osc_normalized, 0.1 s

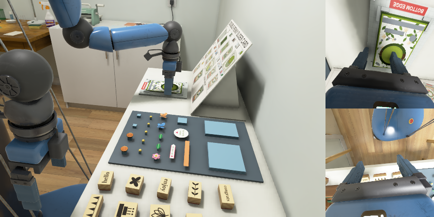R 230 -216 869, -8 0 -100, 0 100 0, 94. L 456 324 825, 0 -1 -100, 8 100 0, 62. Base. Camera 461 -508 1226, -3 86 -52, 100 6 4

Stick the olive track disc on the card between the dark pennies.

[0.000, 0.000, 0.000, 0.000, 0.000, 0.000, -1.00, 0.001, -0.002, -0.002, 0.000, 0.000, 0.000, -0.32, 0.000, 0.000, 0.000]
